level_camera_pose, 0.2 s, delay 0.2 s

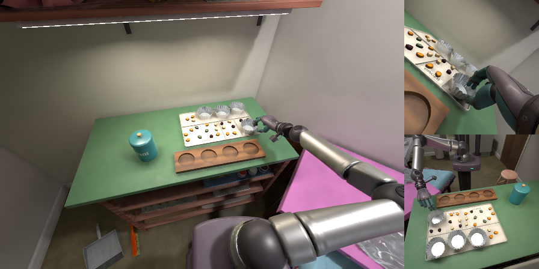R 318 618 613, -22 88 42, -41 -47 78, 20, tips 15 29 124, 24 64 125, 6 64 126, -10 40 66, -21 39 60. Base. Camera 691, 0 74 67, 100 0 0
R579655403478588542459453578020t500500500i500500500m500500500r500500500l500500500 B500500500

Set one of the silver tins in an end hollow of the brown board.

R578663406478588542459453578011t500504500i500496500m500494499l500500501
